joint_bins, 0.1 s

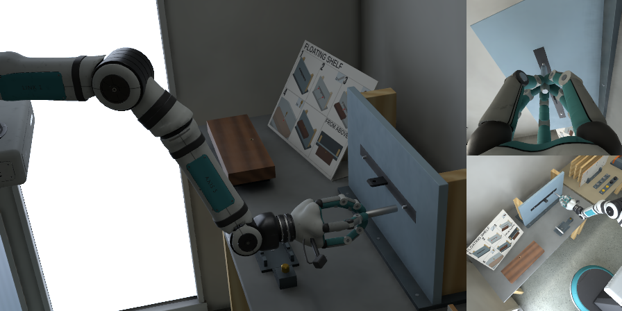R joints 22 81 74 -24 -66 -98, 835 -208 170, 100 0 -1, 0 95 -30, 9, tips 0 -13 145, 13 -5 145, 7 11 145, -7 9 144, -11 -3 144. Torso joints 899. Base. Camera 401 -1422 1002, 13 88 -46, 98 -19 -9

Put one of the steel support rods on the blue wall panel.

127 129 126 128 130 128 22 128 128 128 128 128 128 128 128 128 128 128 128 128 128 128 128 128 128 128
